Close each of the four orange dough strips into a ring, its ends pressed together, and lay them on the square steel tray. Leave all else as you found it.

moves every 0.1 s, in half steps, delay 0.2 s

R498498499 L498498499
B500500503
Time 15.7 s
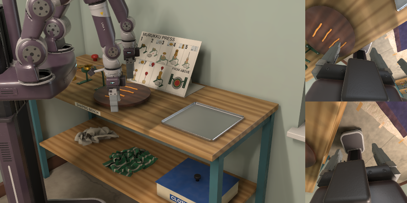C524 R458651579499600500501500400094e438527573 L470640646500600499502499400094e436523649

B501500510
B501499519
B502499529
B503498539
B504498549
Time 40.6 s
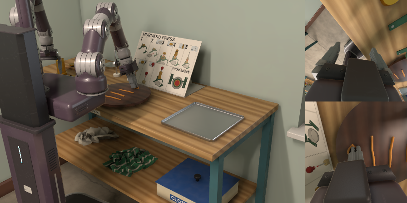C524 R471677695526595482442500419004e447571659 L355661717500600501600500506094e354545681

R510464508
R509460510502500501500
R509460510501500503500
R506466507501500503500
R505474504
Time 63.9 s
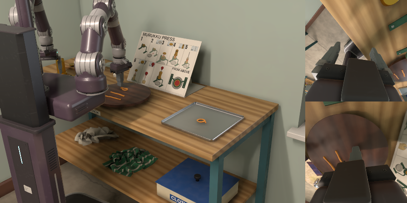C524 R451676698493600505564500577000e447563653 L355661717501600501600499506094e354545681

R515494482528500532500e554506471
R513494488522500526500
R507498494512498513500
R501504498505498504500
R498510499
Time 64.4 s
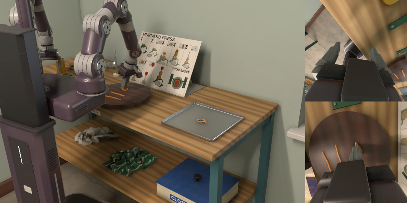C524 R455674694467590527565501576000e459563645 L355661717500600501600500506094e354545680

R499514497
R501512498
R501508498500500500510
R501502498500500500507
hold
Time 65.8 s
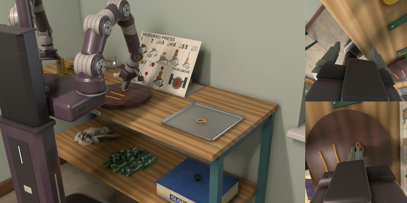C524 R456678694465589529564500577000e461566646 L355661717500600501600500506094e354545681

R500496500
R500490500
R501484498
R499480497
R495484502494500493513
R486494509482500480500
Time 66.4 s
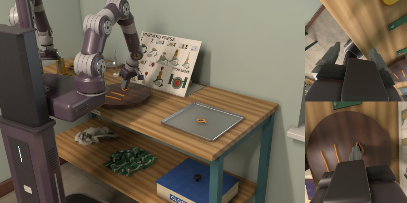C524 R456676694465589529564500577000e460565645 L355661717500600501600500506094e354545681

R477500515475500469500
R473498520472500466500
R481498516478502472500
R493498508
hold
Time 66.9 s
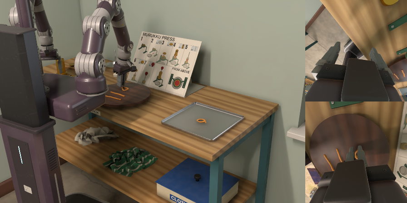C524 R451674698485598512564501577013e451561650 L355661717500600501600500506094e354545681

hold
hold
hold
hold
hold
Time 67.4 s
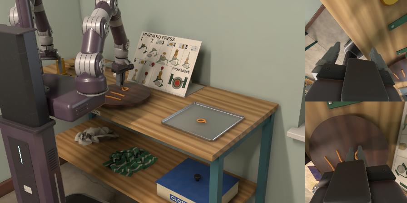C524 R451674698488599510564500576013e448561652 L355661717500600501600500506094e354545680

hold
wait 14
R514498497506500507500
R527498497512500513500
R537498497515500517500
R537500499513500516500
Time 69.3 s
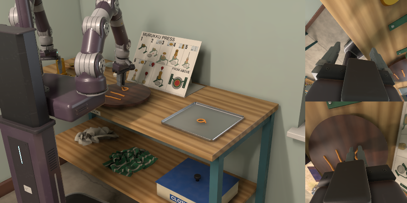C524 R452674698485598512564500576013e449561652 L355661717500600501600499506094e354545680

R522510498509500510500
R508518497505500504500
R501520498
R499516497
hold
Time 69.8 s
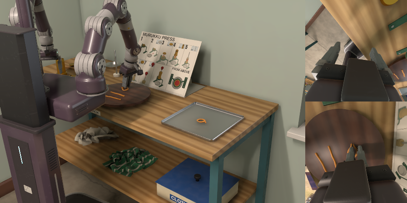C524 R458677698476595520564500576013e457564650 L355661717500600501600500506094e354545680

hold
R501498498
hold
hold
R499498497500500500494
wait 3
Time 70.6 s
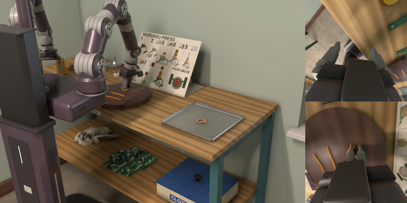C524 R458679698476595520564500576008e457566651 L355661717500600501600500506094e354545681

hold
R501494498
R501490498
R497482497
R496474494
R494468489
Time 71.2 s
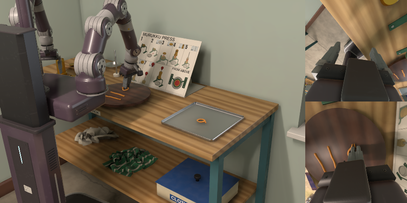C524 R458677698476595520564500576004e457565650 L355661717500600501600500506094e354545680

R492464486
R491460486
R490462488
R491466490
R496474494
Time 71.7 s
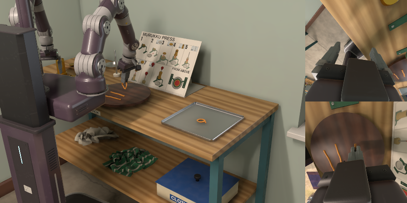C524 R456669696476595520564500576004e455558646 L355661717500600501600500506094e354545681

R500486496
hold
R499498497
hold
hold
hold
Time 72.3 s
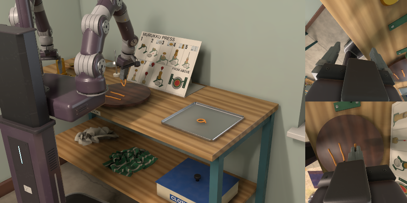C524 R455664695476595520565500576004e453555643 L355661717500600501600500506094e354545681

R507496492
R515494482502504501500
R529488468502510501500
R544484457500516500500
R562482440500524500500
R575482426500528500500
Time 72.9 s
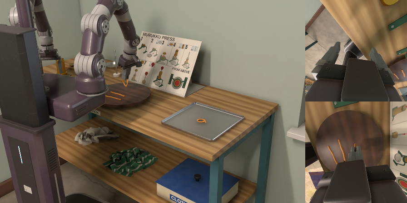C524 R459663690477595522568500573004e455553640 L355661717500600501600500506094e354545681

R586484415498534499500
R592488411498538499500
R595492410498540499500
R593494409498540499500
R593498407498542499500
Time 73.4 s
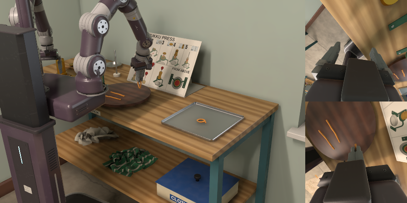C524 R480659671483595528586500551004e462548627 L355661717500600501600499506094e354545681

R594500405498542499500
R593504407498542499500
R593510409498542499500
R593516409498540499500
R593518409497538497500e550518459
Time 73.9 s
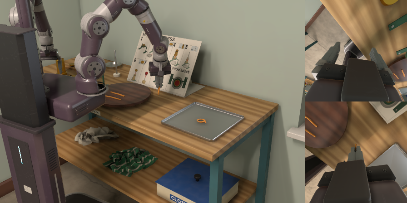C524 R504659648494595532599501517004e471548613 L355661717500600501600500506094e354545681

R589524414497536497500e551524462
R580530419498532499500e550530464
R564534434498524499500e546534470
R550532448499518497500e537530476
R534526466499512497500e525524484
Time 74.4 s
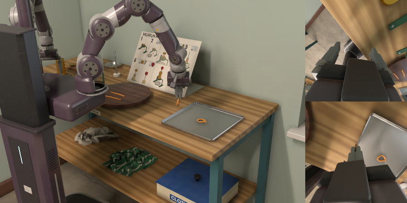C524 R526665627503595532599501486004e483553603 L355661717500600501600500506094e354545681

R518518481498508499500e516518491
R507506492e508508497
R501500496e503502499
Re500500500
hold
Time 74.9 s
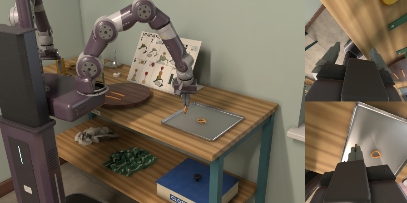C524 R533671621506595531598501478004e490559599 L355661717500600501600500506094e354545681

hold
hold
R496498500
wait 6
R501514498501500498500
R503528499
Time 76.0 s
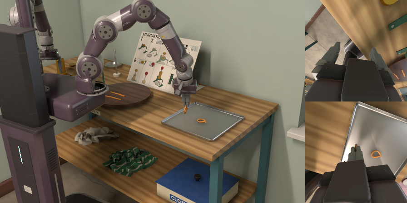C524 R533671621506595530598500478004e489559599 L355661717500600501600500506094e354545681

R508532497
R515526495
R519522495
R519522495
R515520495
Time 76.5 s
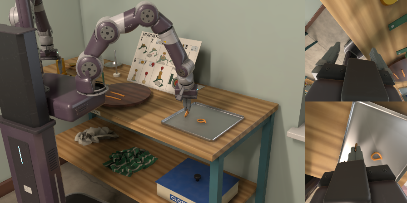C524 R535677621507595531598500478004e493563599 L355661717500600501600500506094e354545681

R512518496
R508514497
R505510498500500500506
hold
R498500499
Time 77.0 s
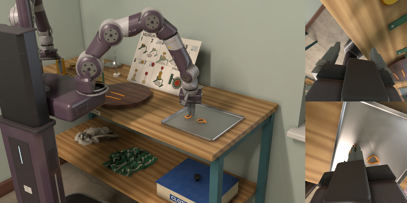C524 R539682620507595531598500478004e497569599 L355661717500600501600500506094e354545681

hold
hold
hold
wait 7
R499488497
R499478497501502498500
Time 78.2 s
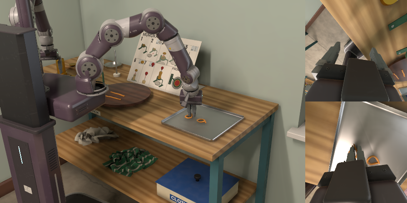C524 R539683620507595531598500478010e498570599 L355661717500600501600500506094e354545681

R502472494501512498500
R505472491500524500490
R511474487500536500500
R512480485499546502500
R513484482499552502500
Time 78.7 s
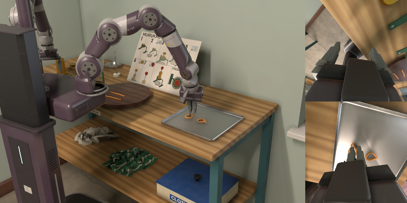C524 R540678619511595530594500467000e495566598 L355661717500600501600500506094e354545681

R514488480500554500500
R517492479500556500500
R517496479500554500500
R516500476500554500500
R516504476500554500500
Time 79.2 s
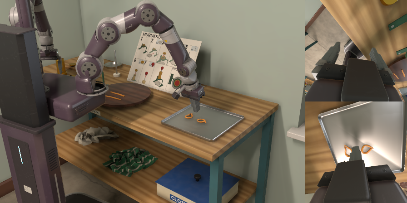C524 R544675614521595523572500431000e493562598 L355661717500600501600500506094e354545681

R512506479500552500500
R512510481499552502500
R511512483499548502500
R508512486500538500500
R504510491501526498500
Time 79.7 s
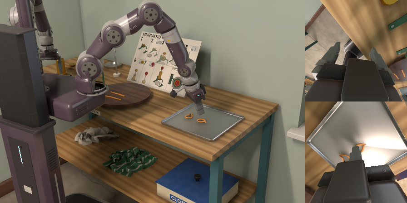C524 R549677608528596509528500404000e496562600 L355661717500600501600500506094e354545681

R500510496500514500500
R499506497500506500500
hold
hold
hold
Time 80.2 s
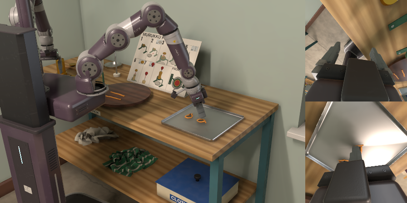C524 R550680607529595504512500401000e498564601 L355661717500600501600500506094e354545681

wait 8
R498504499
R497512497
R497516497
R498512499
R498510499
R498508499
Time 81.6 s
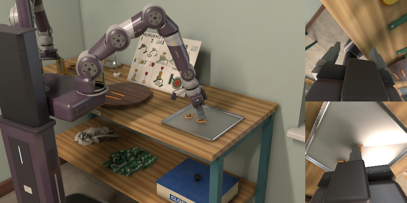C524 R550682607529596504512500401000e500566601 L355661717500600501600500506094e354545681

R498504499
hold
hold
hold
R498498499500500500510
R498496499500500500507
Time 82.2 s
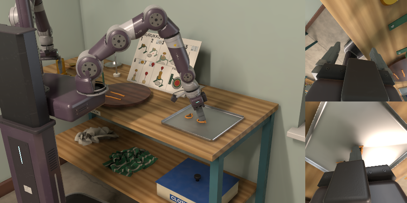C524 R550684607530595504512500401000e500567601 L355661717500600501600500506094e354545681

hold
hold
R498498499500500500497
hold
R498498499500500500507
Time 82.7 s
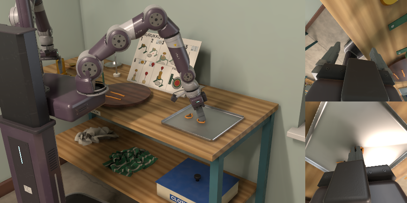C524 R550684607529595504512500401004e500567601 L355661717500600501600500506094e354545681

hold
R498498499500500500495
hold
hold
hold
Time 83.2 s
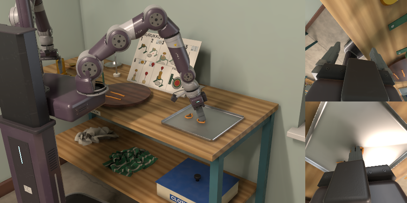C524 R550684607529596504512500401002e500567601 L355661717500600501600500506094e354545681

R498496499
R498490499
R498484499
R498480499
R499478497502504501532
R503484493504520506500
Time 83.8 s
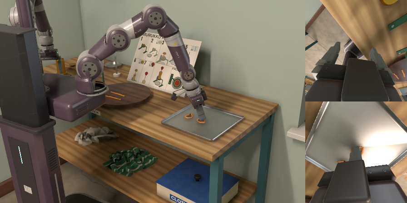C524 R550682607529596504512500401000e500566601 L355661717500600501600500506094e354545681

R506490485504536512500
R507496481504546517500
R509496482504550517500
R506500483507548516500
R506498483507548516500
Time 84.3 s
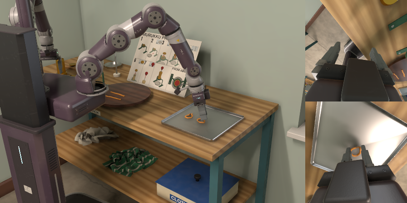C524 R551679604521598500486503401032e499565600 L355661717500600501600500506094e354545681

R506500483507550516500
R508502486505548515500
R508506486504548517500
R508504486505546515500
R504502491505530510500
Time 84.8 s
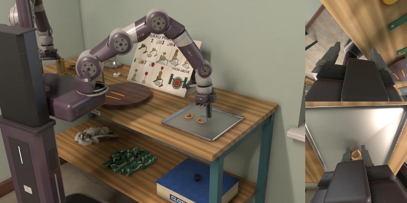C524 R553680600506600499444502417032e503570598 L355661717500600501600500506094e354545681

hold
hold
hold
hold
R490502505499510497500
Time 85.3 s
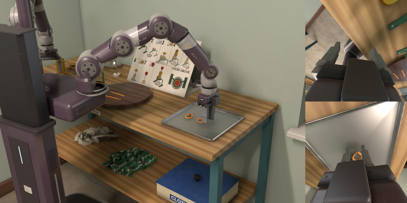C524 R554681599499600500430500428032e505574596 L355661717500600501600500506094e354545681

R484506509499518497500
R484510507500514500500
R492512503
R497512501
R498510499
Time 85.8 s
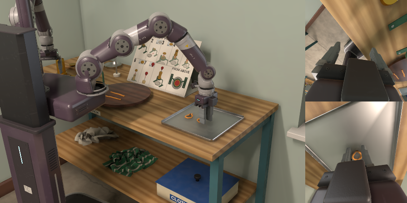C524 R552683600500600500424500435032e505573597 L355661717500600501600500506094e354545681

hold
hold
hold
R498498499500500500491
hold
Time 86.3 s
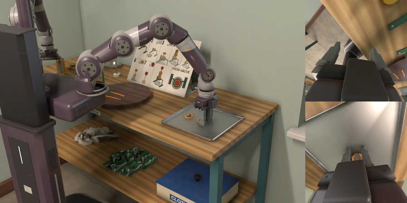C524 R552685600500600500424500434032e506575598 L355661717500600501600500506094e354545681

hold
hold
R498496499501500498490
R498498499501500498490
R498498499500500500496
hold
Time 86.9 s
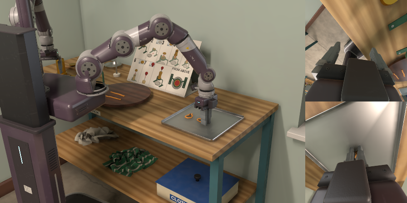C524 R552685600500600500424500434013e506575598 L355661717500600501600500506094e354545681

R498496499500500500497
hold
R498498499500500500507
hold
hold
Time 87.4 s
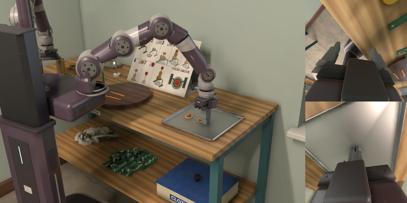C524 R552685600500600500424500434002e506575598 L355661717500600501600500506094e354545681

hold
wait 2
R498498499501500498504
hold
R498496499500500500500
hold
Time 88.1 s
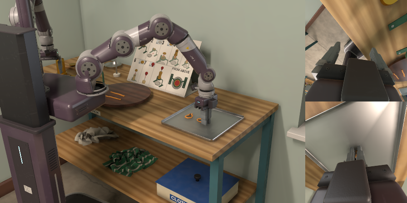C524 R552685600500600500424500434012e506575598 L355661717500600501600500506094e354545681

R498490499
R496476499
R496470500491504495487
R491480507478514485500
R486492514467520479500
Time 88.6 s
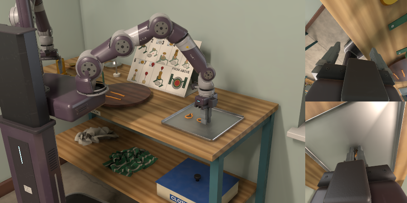C524 R552683600500600500425500434012e505574598 L356661717500600501600500506094e354545681

R484496520464520476500
R485494518464520476500
R485494518464522476500
R489494511472518478500
R496498505
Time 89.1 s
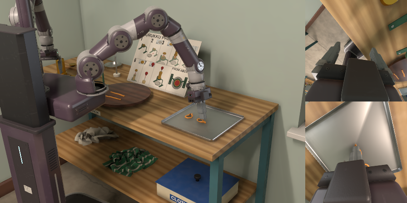C524 R549680603515595473416498446000e500569609 L355661717500600501600500506094e354545681

R498506499
R499512497
R498514499
R498512499
R498508499500500500510
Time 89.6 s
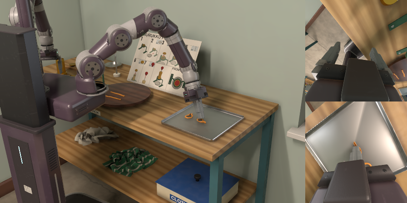C524 R548681605521589460412500453000e500571616 L355661717500600501600500506094e354545681

R498502499500500500507
hold
hold
R498498499500500500495
hold
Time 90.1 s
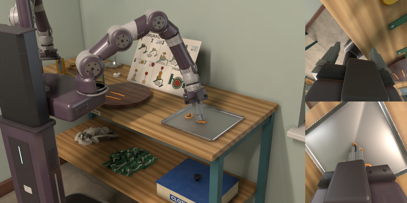C524 R548683605521589460412500453004e500573616 L355661717500600501600500506094e354545681

hold
hold
R498494499
R498488499
R498480499
R499472497
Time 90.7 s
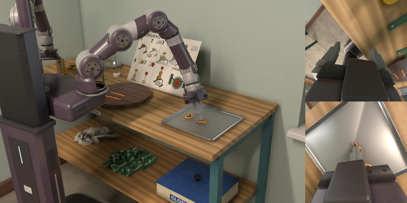C524 R548683605521589460412500453000e500573616 L355661717500600501600500506094e354545681

R499472497
R498484499
hold
hold
hold
